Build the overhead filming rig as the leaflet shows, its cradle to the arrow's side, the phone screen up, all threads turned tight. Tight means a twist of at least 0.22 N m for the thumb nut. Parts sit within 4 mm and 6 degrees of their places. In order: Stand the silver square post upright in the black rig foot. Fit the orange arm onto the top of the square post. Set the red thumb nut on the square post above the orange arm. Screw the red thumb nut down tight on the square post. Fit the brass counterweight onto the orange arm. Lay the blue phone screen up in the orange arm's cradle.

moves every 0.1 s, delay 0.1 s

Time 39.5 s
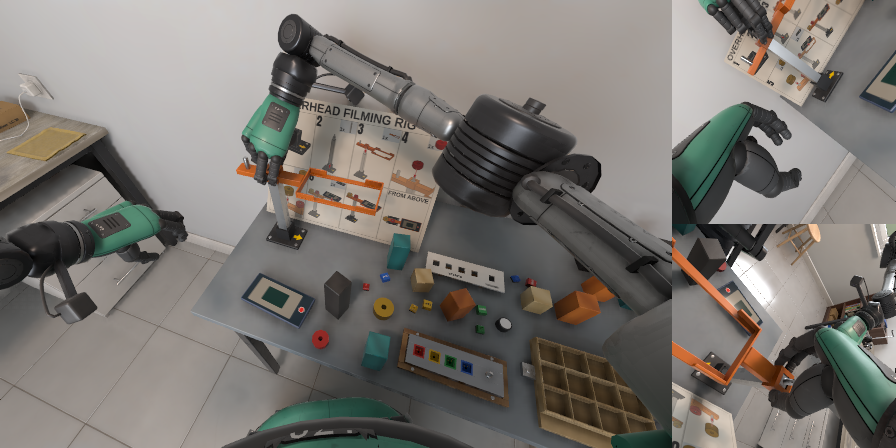C551 R470586353473594521468512406028t514524624i524567626m506566625r490543555l478542550e541542305 L422605321492594533435521427040t515481624i523425626m506426625r490459566l478460559e376554212 E495546

Rt500496500i500505500m500505500r500499501l500499501
Rt501497500i500503500r500499502l501497503
Rt501499500m501502500r500498506l500499504
Rr500499504l501499503
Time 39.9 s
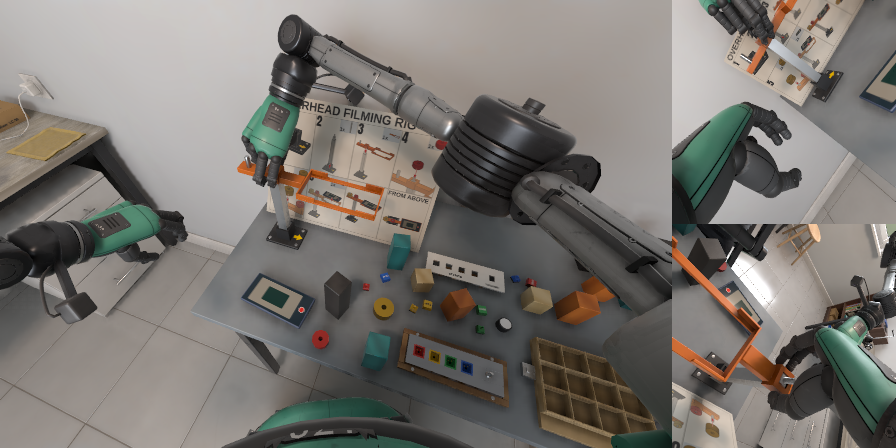C551 R470587353474594521468512406036t514521624i523572626m505571625r490542556l478540552e540542305 L422605321492594533435521427040t515481624i523425626m506426625r490459566l478460559e376554212 E495546

Rm501500500r500498507l501500506
Rr500499505
hold
Rr500500502
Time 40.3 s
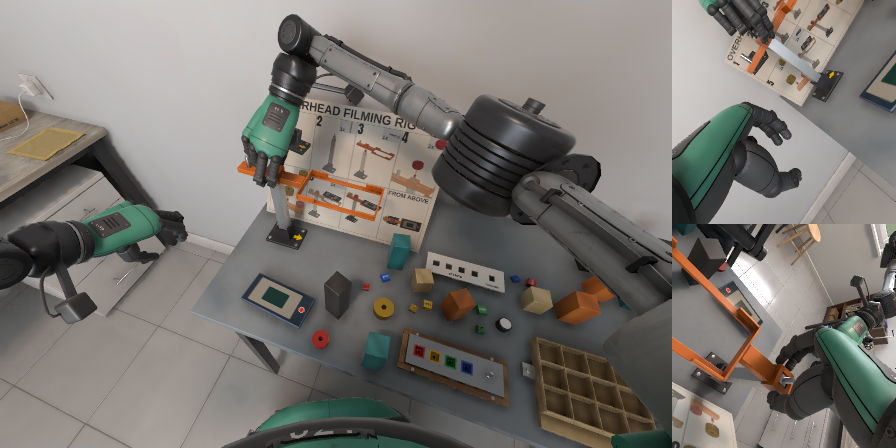C551 R470586353474594521468512406035t515521624i523572626m506572625r490540564l479539558e540542305 L422605321492594533435521427040t515481624i523425626m506426625r490459566l478460559e376554212 E495546

hold
R500499500t500498500i500503500m500503500 L502500500t500503500i500498500m500497500
R500495500t500494500i500506500m500507500 L507501504499497499500t500504500i500496500m500496500
R501489499500501500500 L514503507498492497500
R506483497499504500500 L519504508496485495500
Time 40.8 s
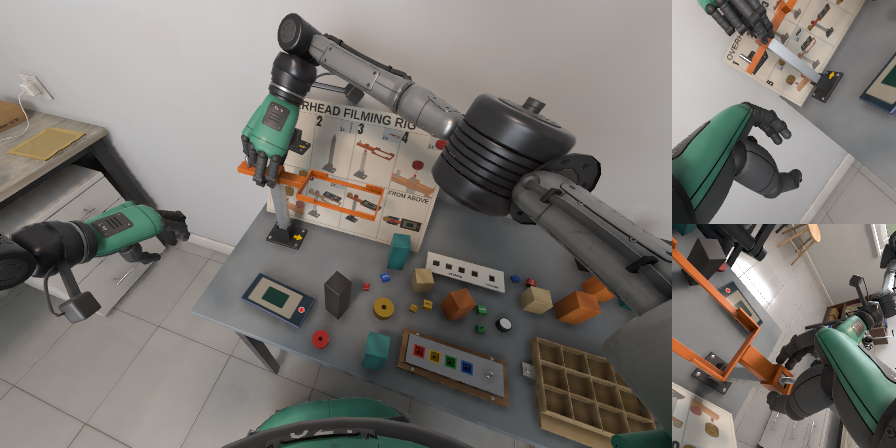C551 R470586353474594521468512406040t515520624i523575626m506575625r490540566l479540559e540542305 L423606322493594533436521426044t515483624i523424626m506423625r490459566l478460559e375553214 E495546

R514479495499508501500 L523505507495479493500
R525479491498514501500 L526505505494474492500
R536482487497519501500 L528504501493471491500
R544487485497522502500e569510493 L529504497493470492500
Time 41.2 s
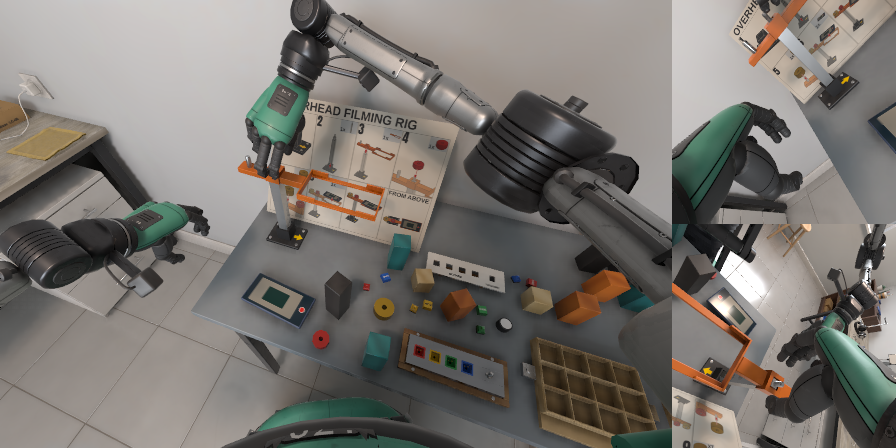C551 R477578351476594523456510411048t515516624i523578626m506579625r490540566l479540559e553543307 L433608324494597523463519409048t515484624i523422626m506422625r490459566l478460559e381569220 E495546

R549493483497524502500e571509485 L530505493492470493500
R552498481497524502500e569510477 L531506490492470494500
R552499481498523502500e564507471 L533507488492470496500
R551501481498522502500e560505465 L536508484493474497500
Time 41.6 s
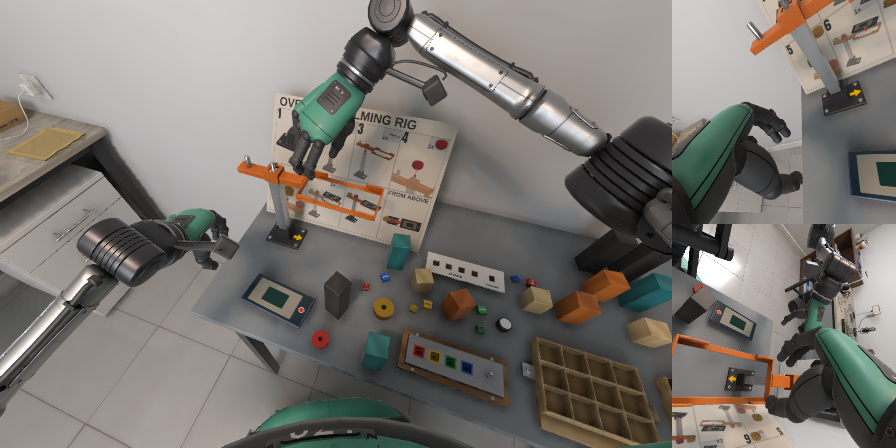C551 R497574344482595527428506431048t515516624i523578626m506579625r490540566l479540559e583547300 L446610322498599510508510401048t515484624i523422626m506422625r490459566l478460559e398589227 E495546

R550501482498522503500e556500460 L539509480494480498500
R548502483499522503500 L541511475495488499500
R545502484499521503500 L543512471497494500500
R540501486499520503500 L542512468
